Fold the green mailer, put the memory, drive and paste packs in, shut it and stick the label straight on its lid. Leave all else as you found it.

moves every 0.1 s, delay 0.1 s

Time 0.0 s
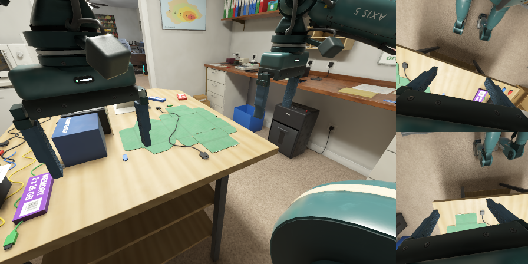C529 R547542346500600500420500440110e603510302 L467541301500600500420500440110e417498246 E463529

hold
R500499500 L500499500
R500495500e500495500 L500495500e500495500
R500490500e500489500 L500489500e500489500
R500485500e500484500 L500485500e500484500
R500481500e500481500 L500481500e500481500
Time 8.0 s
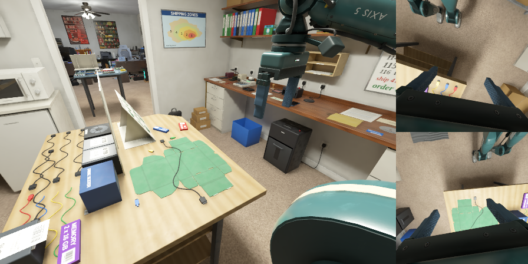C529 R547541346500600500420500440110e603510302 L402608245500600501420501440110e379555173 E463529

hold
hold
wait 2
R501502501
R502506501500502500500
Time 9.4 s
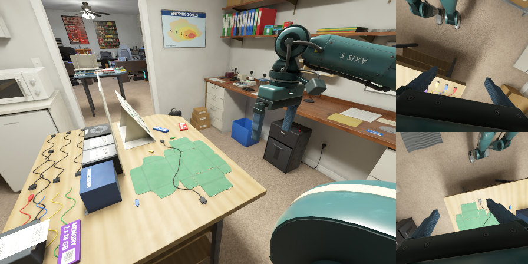C529 R551562349499600495412496452110e608524304 L402608245500600500420500440110e379556173 E463529

R485546495498503499500e499531514
R480544492e496530515
R476542490499500500500e494529516
R471539488500498500500e490527518
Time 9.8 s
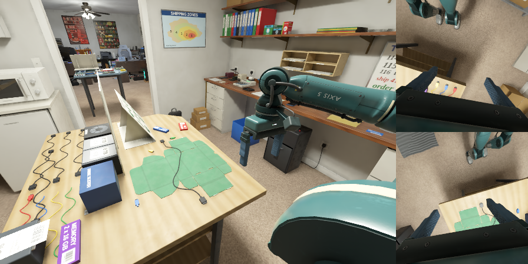C529 R543584346499600492410496456110e607540312 L402608245500600500420500440110e379555173 E463529

R469535486500497500500e486523519
R469531484501496500500e486521518
R469527483502495500500e484517518 Le499499500
R471522483503494500500e483512518
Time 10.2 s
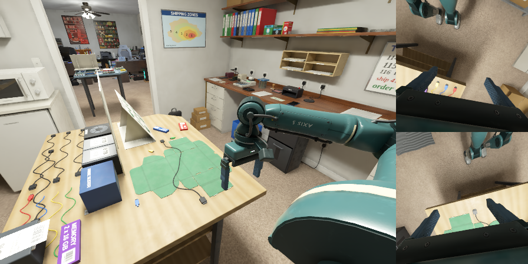C529 R531597340500600492412496453110e602548318 L402608245500600500420500440110e379556173 E463529

R473517484503494500500e484510516
R477515484502494500500e485508514
R482512486502495500500e485504512
R486509488502496501500e490502508
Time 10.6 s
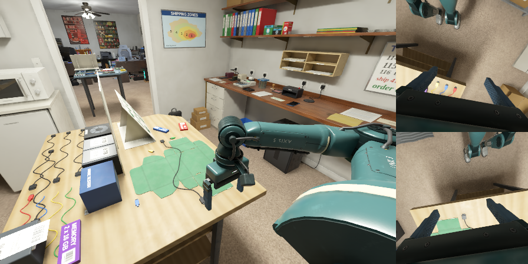C529 R518606332501600497417499444110e592554327 L402608245500600500420500440110e379555173 E463529

R489506491502496501500e493501506
R493504494e493499505
R496501498501499500500e496499503
R499500499e500502500
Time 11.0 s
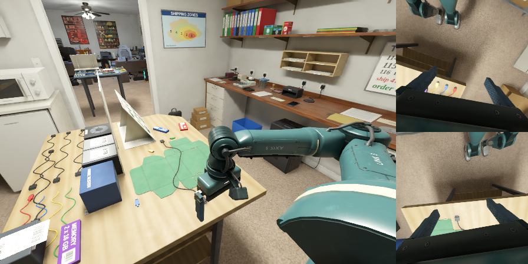C529 R514608329500600500420500440110e590553329 L402608245500600500420500440110e379555173 E463529

Re499500500
hold
hold
E505502
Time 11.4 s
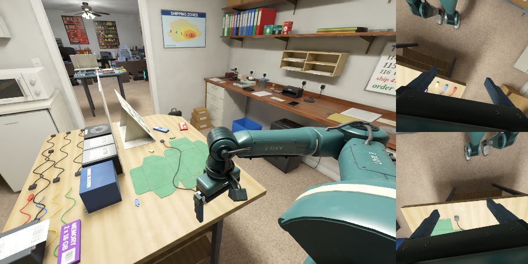C529 R514608329500600500420500440110e590553329 L402608245500600500420500440110e379555173 E463529

E526510
E558522
E589534
E608541
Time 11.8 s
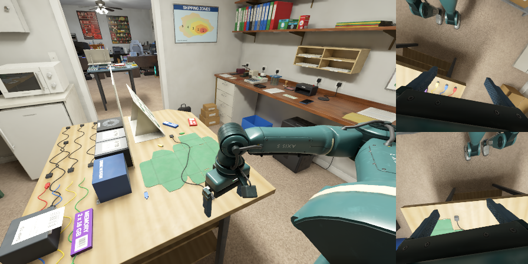C532 R529607326500600500412500452110e603552315 L406607259500600500412500452110e373554192 E471532

E608541
E589534
E556521
hold
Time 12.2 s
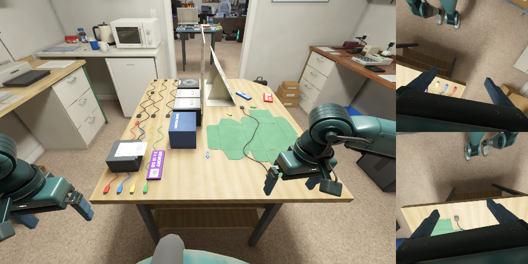C541 R565604309500600500400500490110e629549270 L425604295500600500400500490110e369551246 E494541

hold
hold
hold
hold
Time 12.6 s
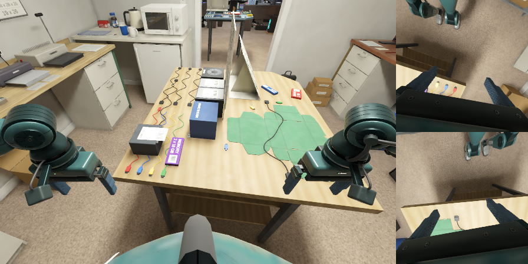C543 R572603302500600500400500500110e633548257 L432603302500600500400500500110e371550259 E500543

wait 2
B500499501
B499498502
B497496504
L500500500 B496494505
B496492507
